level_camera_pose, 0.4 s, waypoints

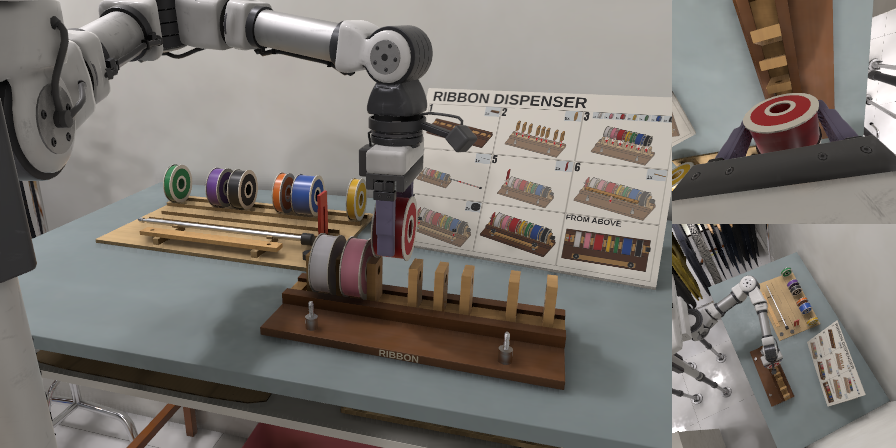R 73 260 694, 0 100 1, -34 1 -94, 83. Base. Camera 383, -1 33 94, 100 2 0
R518565423500600501466501406083 B500500500

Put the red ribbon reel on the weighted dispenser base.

R519574423500600501465501406078
